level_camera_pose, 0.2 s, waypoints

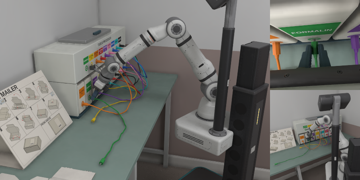R -227 647 1602, -49 86 13, 27 0 96, 14. Base. Camera 713, 0 35 94, 100 0 0
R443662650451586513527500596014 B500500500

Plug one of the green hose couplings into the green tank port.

R440662651451586513527501596001
